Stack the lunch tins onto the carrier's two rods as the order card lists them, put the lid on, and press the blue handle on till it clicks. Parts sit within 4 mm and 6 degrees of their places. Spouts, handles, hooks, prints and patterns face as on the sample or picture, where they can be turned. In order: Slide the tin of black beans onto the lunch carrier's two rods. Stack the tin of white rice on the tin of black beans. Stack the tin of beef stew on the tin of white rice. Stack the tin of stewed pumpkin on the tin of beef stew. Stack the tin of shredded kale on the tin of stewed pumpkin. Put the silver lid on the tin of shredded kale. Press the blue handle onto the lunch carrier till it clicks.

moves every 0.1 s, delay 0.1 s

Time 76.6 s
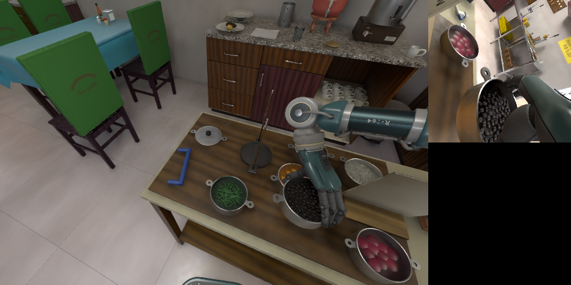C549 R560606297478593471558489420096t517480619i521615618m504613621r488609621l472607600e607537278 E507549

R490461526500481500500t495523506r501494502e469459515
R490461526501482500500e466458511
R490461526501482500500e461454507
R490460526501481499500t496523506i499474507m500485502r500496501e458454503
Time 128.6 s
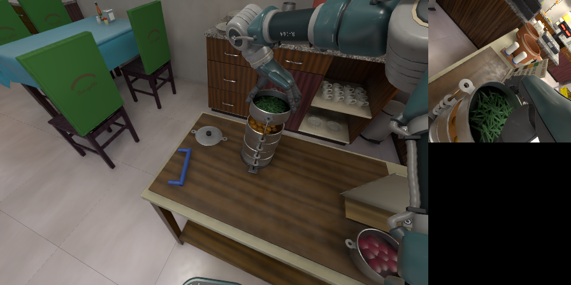C549 R547581360499600491598499480096t516477618i522611621m503610625r488606622l472603603e562515299 E507549

R499505499
R499503499
hold
hold
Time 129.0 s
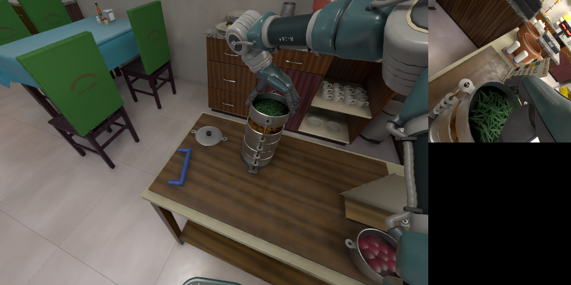C549 R547584360499600491598499480096t517477618i522612620m503610625r488606622l472603603e562516300 E507549

hold
R499508498
R499518499
R499521499
R499516499
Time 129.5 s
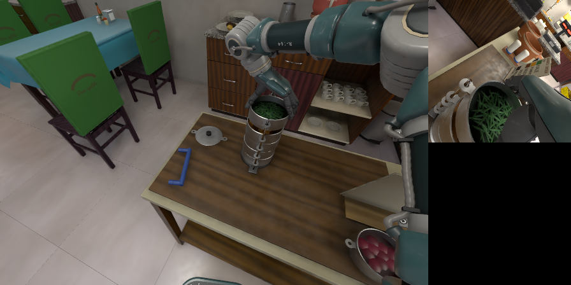C549 R547587360499600491598499480096t517477618i522612620m503610625r488606622l472603603e563518301 E507549

R499508498
hold
Rm503478502r501491502
hold
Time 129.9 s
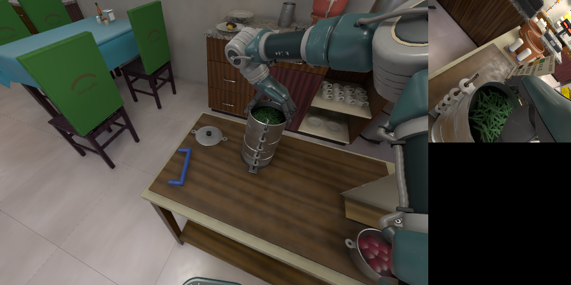C549 R547592360500600491598499480096t517477618i521612620m503610625r488606622l472603603e563520302 E507549

R499502499t500522506i498478506m502483502r501493502
R498501499t497507502i499493503m501494501r501498501
Rt500499500i500501500m500501500r500501500
R499500499t499498499m500501499r500501499l500501499
R499498499t499498499i500499500m500501499r500501499l500502499
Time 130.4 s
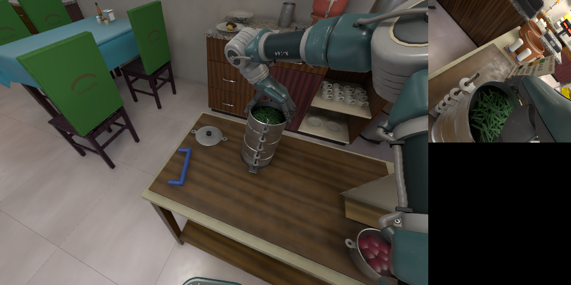C549 R547592360500600491598499480096t518476618i522615619m503612625r488607622l472603603e563520302 E507549

R499490499t499498498i500499499m500501498r500502499l500503498
R499479499t499497497i499503496m500506495r500507496l499509494
R498469498501500500500t499494494i499511491m501510491r500515490l500513490
R498466498t497493493i499513490m501513489r500512492l499516487
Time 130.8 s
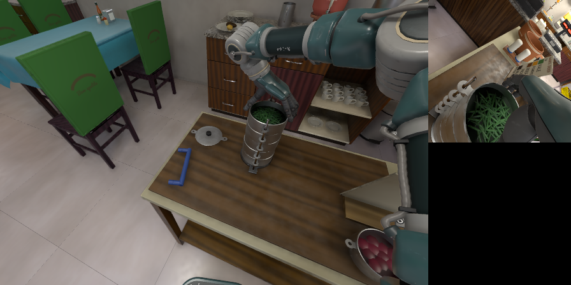C549 R547588360499600491598499480096t517473616i522615618m503614622r487610620l472604602e563518301 E507549

R499471499t499496496i500508495r500508494
R499479499t499499498i500502499m500504496r500506495
R499489499l499504496
hold
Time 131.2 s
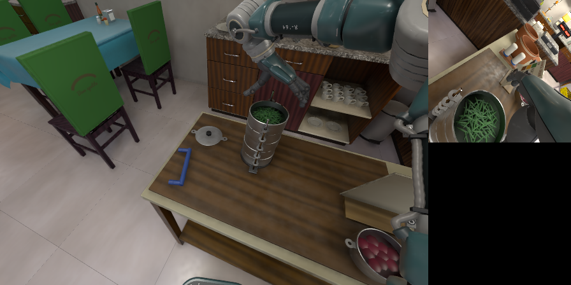C549 R547576360499600492598500480096t515467610i521627610m504627611r487623611l471620590e563513299 E507549

hold
Rl500501499
hold
hold
hold
R499500499
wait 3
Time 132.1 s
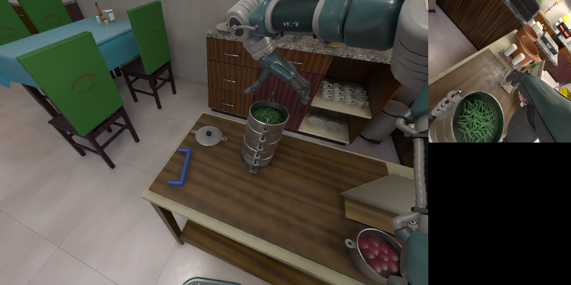C549 R547575360499600492598499480096t515467610i521626610m504626611r487627608l470622587e562513298 E507549

Rt500501501i500499501
Rt500505505i501494506m500497503r500491504l500498502
Rt502510509i502488510m501491508r500455507l501482513
Rt501516511i502483512m502486511r501422484l505441515
Rt502516509i502487508m502484511r502428460l508422487
Rt500511505i501490505m501488507r500460454l507439459
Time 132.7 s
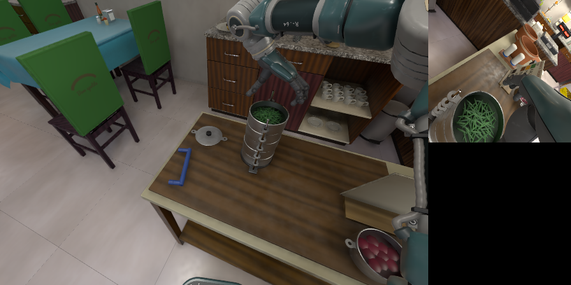C549 R547575360499600492598499480096t516477618i523616619m505619619r490581614l472599602e562513298 E507549

Rt499506502r500489473l503474459
Rr501497492l501496481
Rr501500498
R498494499500498499500t499505501i500495501m500494500r501500497l501501497
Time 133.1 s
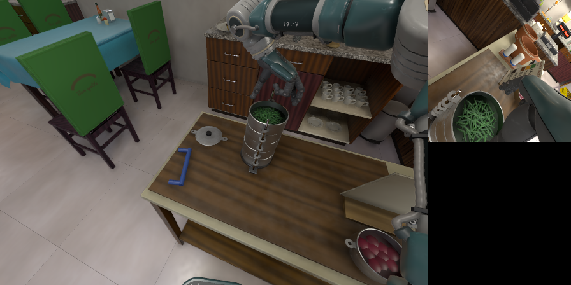C549 R547575360499600492598499480096t516488623i524606624m506607626r489540569l478538562e562513298 E507549

R498485499500495499500t499510501i500489501m500489500
R496475500501491500500t500515501i500488501m500489500
R494470501501487500500t500513501i500489500m500489500
R489473504501483500500t500512500i500489500m500489500
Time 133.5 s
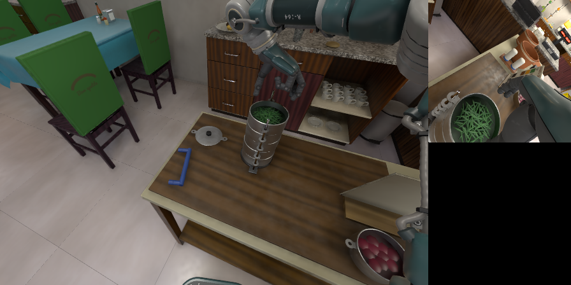C549 R546570361500600492599499487083t515498624i524595626m506597626r490540567l479539560e562510297 E507549

R483482507501481500500t500512500i500489500m500488500
R477496511501481500500t500512500i500489500m500488500
R472510515501481500500t500511500i500489500m500488500
R467523518501480500500t500509500i500488500m500488500
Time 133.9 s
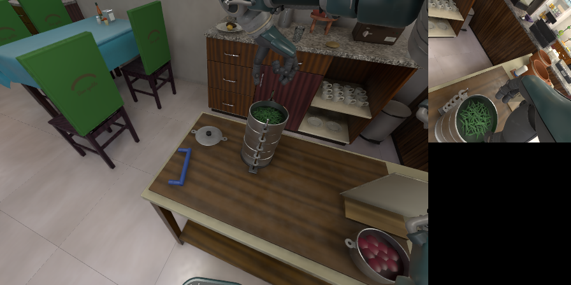C549 R540562364502600494599499512055t515513625i524582626m506583626r490540567l479539559e560507295 E507549

R464533519502480501500t500498500i500499500m500499500
R463538519502481501500t501509498i500494499m500494498r500500498l500500499
R463539520501482501500t500501500i500497500m500497500r500500499l500499500
R462539520501482501500t500504500m500495500e481531517
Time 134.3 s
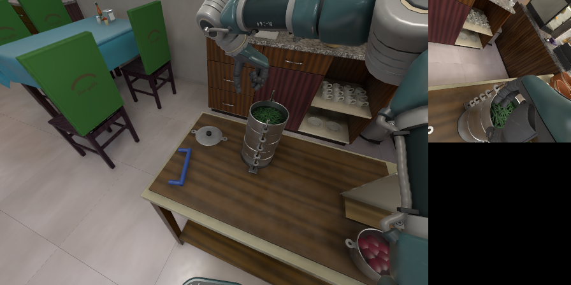C549 R526575372503600496592499540041t515519624i524574626m506575625r490540566l479539559e554513300 E507549

R462539520502482501500t500507499i500496499m500497499e481533516
R463540520502481501500t502523494i499489497m500490496r500501498l500501498e483536515
R464541519502481501500t500502500i500498500m500498500r500500501l500501500e486543515
R468544517501481501500t499494502i500504501m500502502e490550514
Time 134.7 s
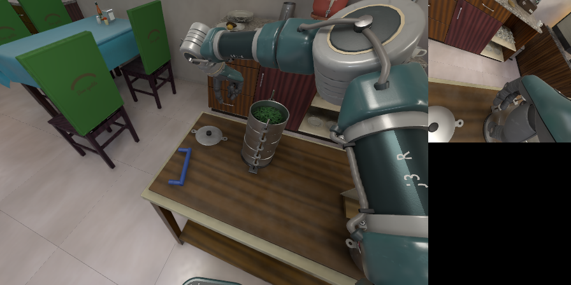C549 R511591382503600497578500563022t516530623i523566624m506568624r490540565l479539559e546526307 E507549

R473547515501481501500e496554510
R479550512501480502500e500554508
R484552509502480502500t500498500
R490551505502482501500
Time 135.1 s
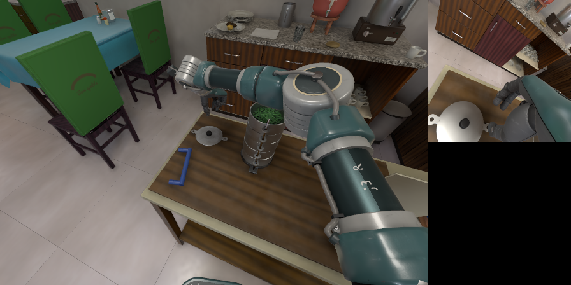C549 R499611388502600498557501582030t515525625i523570625m506569625r490540566l478540559e544546311 E507549

R495547502501484501500e509543498
R498539501501488501500
R501529500501492501500
R500515499501495501500
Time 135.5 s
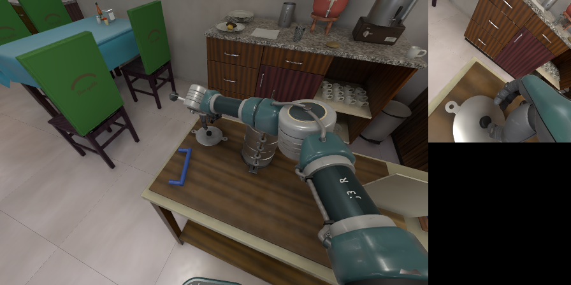C549 R496631390501600499537500593031t515524624i523570625m506569626r490540566l478540559e546562311 E507549

R500506498
R500501499500499500500
hold
hold
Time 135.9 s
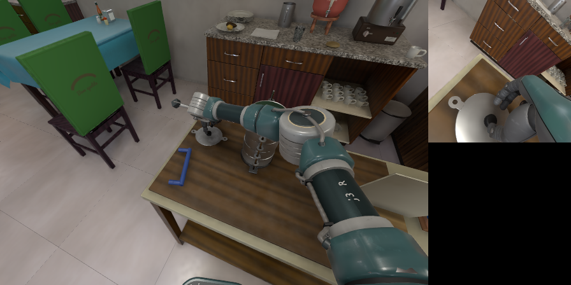C549 R497635390500600500532500595031t515524624i523570625m506569626r490540566l478540559e547564311 E507549

R501507499
R503514499500499500500
R503516499
R502513499
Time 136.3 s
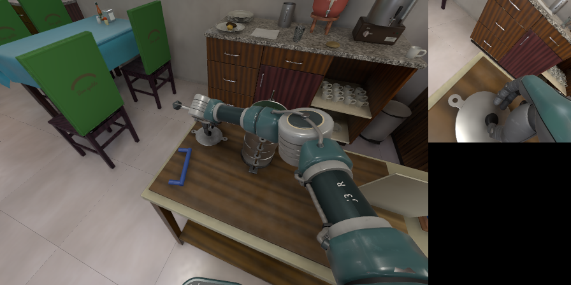C549 R497638390500600500531500595031t515524624i523570625m506569626r490540566l478540559e547566311 E507549

R500507499
hold
hold
R499501499t500504500i500498500m501497500
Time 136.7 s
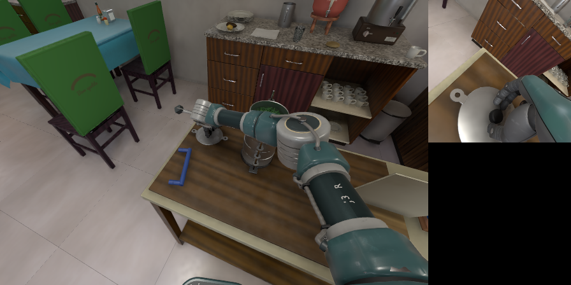C549 R498641391500600500531500595031t515524624i523570625m506569625r490540566l478540559e547568310 E507549

Rt500506500i500495500m501495500
Rm500495500
Rt501506500i500495500m500495500
Rt501506500i500495500m500495500
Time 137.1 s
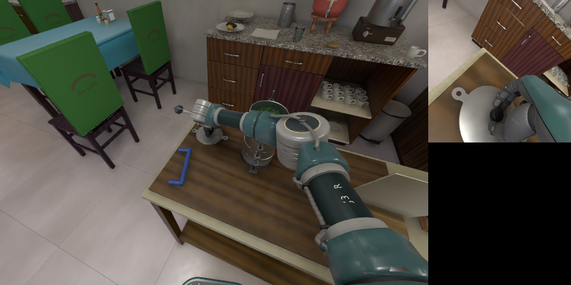C549 R498641391500600500531500595022t514528625i523566625m506564625r490540566l478540559e547568310 E507549

Ri500495500m500495500
Rt500501500i500495500m500500499
Rt501506498i500499499m500497498r500500499
Rt501512497i499497499m500495498r500500498l501500498
Rt502518495i499495498m499493498r500500497
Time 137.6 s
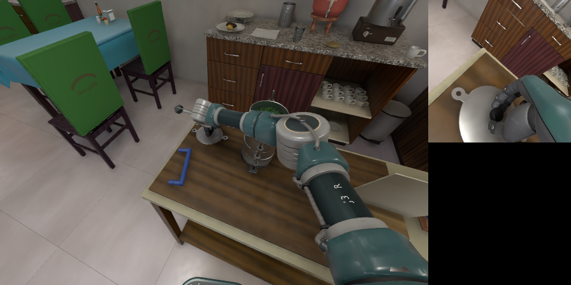C549 R498641391500600500531500595018t515529625i524562626m507562625r490540566l478540559e547568310 E507549

Ri499493498r500500497l501500497
Rm499492497r500500497
Rr500500497l500500498
Rr500500497l500500498
hold
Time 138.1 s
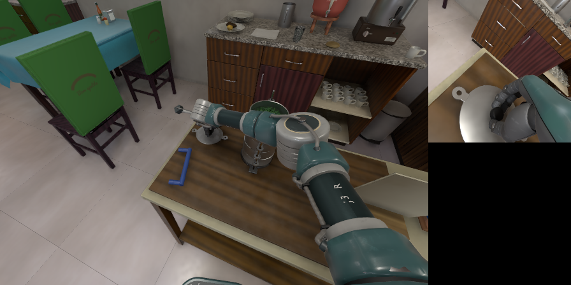C549 R498641391500600500531500595016t515531625i524562625m506562625r490540561l479540556e547568310 E507549

Rr500500497l500501498
R500500499
R499492498501504500500r500501497l500501498
R499482496501507500500
R496470489500511500500
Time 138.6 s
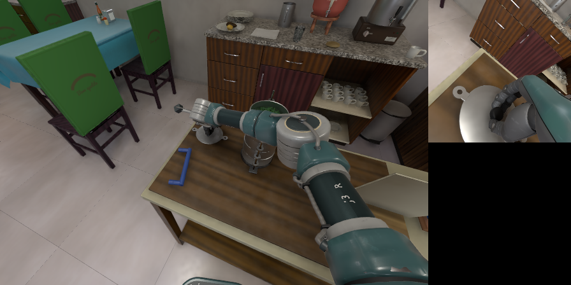C549 R498640390500600500534500594016t515531625i524562625m506562625r491540558l479541553e547567310 E507549

R495463482500514500500t501516495r499501499l500501498
R492459474500517500500
R492457469499519499500
R495456471499519499500i499492497r500502499
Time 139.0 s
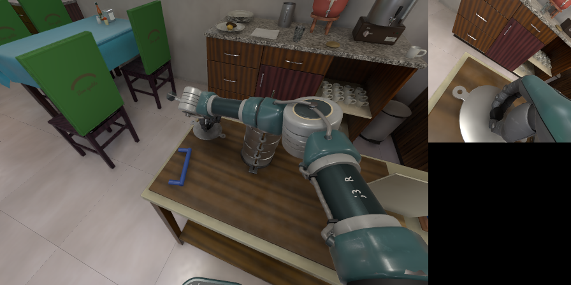C549 R495624382499600501553500585016t515531625i524562625m506562625r490541556l478542551e548559311 E507549

R500455477499519500500
R509453486499519500500
R516451493499519500500
R521450498499520500500
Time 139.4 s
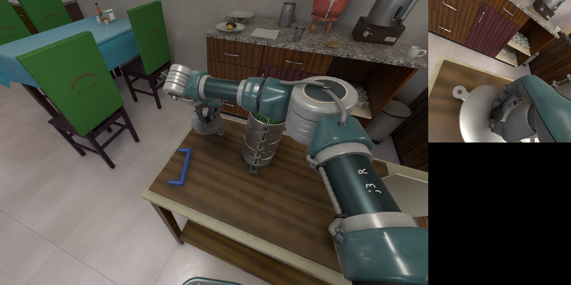C549 R497605375500600501574500567016t515531625i524562625m506562625r490543556l478542551e547549311 E507549

R523449500500520500500
R524449500500519499500e497471496
R524450500499519499500e494461492
R524451500499519500500e491458490
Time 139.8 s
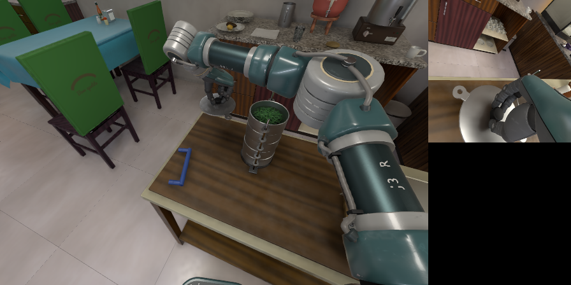C549 R507584375500600500590500544016t515531625i524562625m506562625r490543556l478542551e548538310 E507549

R524452500500519500500e490463489
R527459497500519499500e493471489
R529466494500518499500e497475490
R532475490500519500500e505478490
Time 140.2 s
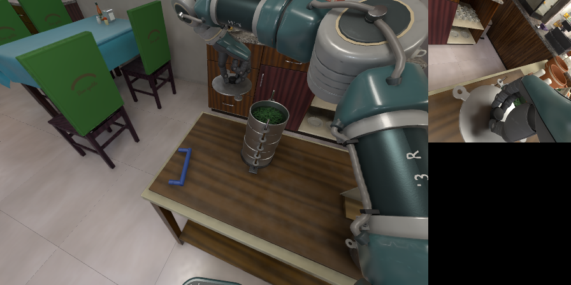C549 R518566374500600500598500517016t515531625i524562625m506562625r490543556l478542551e545522306 E507549

R535482486500519500500e513483491
R538492482500519500500e521487491
R539500479500518500500e526489491
R536505478500517500500e528493492
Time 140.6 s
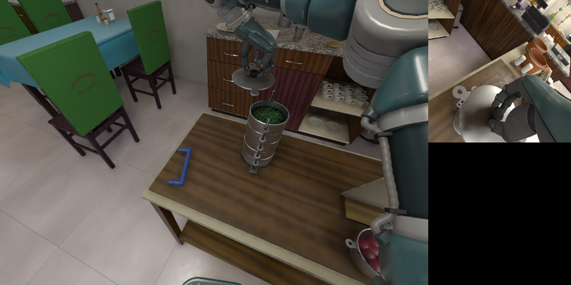C549 R533560368499600500600501490016t515531625i524562625m506562625r490543556l478542551e551514301 E507549

R532507479500514499500
R524508484499510499500
R515505489499507500500
R506503494500504500500
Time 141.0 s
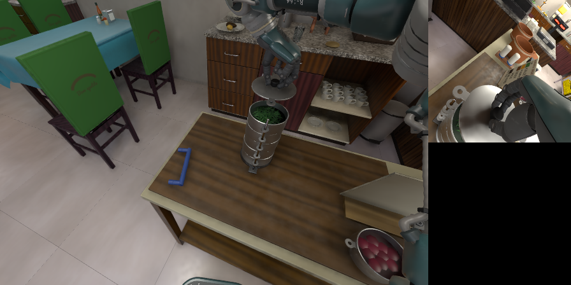C549 R545563361500600500596500472016t515531625i524562625m506562625r490543556l478542551e562511298 E507549

hold
R499499498
Rt500516495m500493497
R499500499499500500500
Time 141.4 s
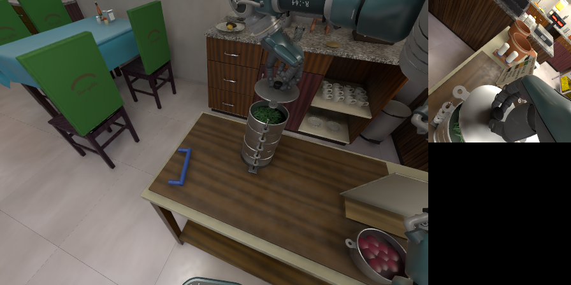C549 R547564360500600500595500470016t515531625i524562625m506562625r490543556l478542551e565511297 E507549

R498507500499499500500
R497516500499498500500
R497521500499498499500
R498522500499499499500
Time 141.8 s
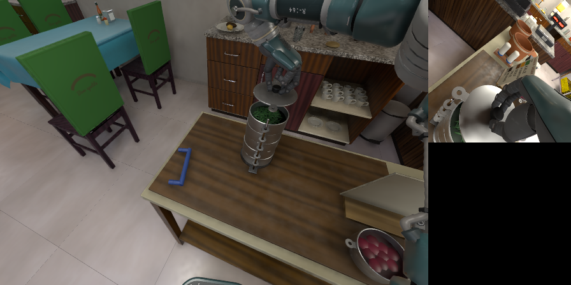C549 R546568360500600499596500471016t514531625i524562625m506562625r490543556l478542551e565513298 E507549

R498519499
R498514499
R498509499
R498507499
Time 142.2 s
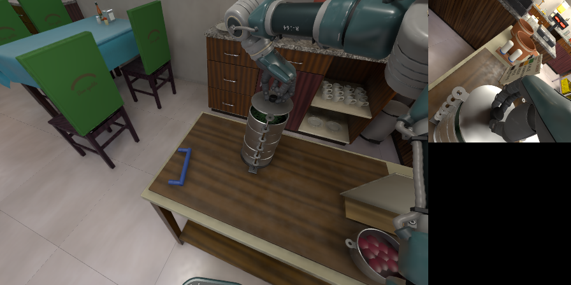C549 R546575361501600498596499472016t514531625i524562625m506562625r490543556l478542551e565516300 E507549

R499507498
R499506499
R499504499
hold
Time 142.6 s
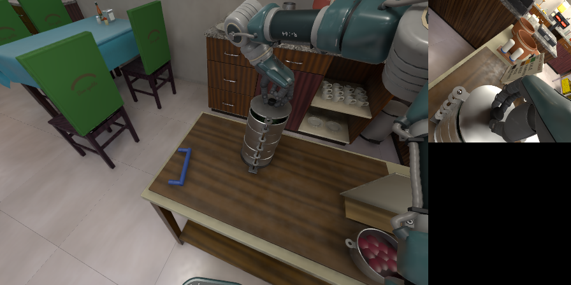C549 R546578361501600498596499472016t514531625i524562625m506562625r490543556l478542551e565518300 E507549

hold
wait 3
R499498499
hold
hold
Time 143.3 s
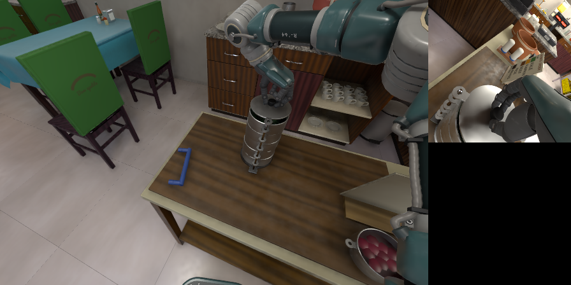C549 R546578361501600498596499472016t514531625i524562625m506562625r490543556l478542551e565518300 E507549

hold
R499507499
R499513499
R499515499
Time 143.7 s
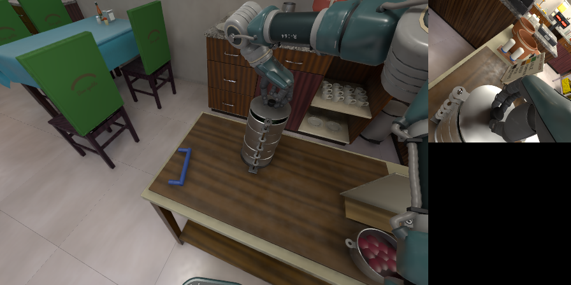C549 R546580361501600498596499472016t514531625i524562625m506562625r490543556l478542551e566518300 E507549

R499511499
R498506498
Rt502516495
R499501499
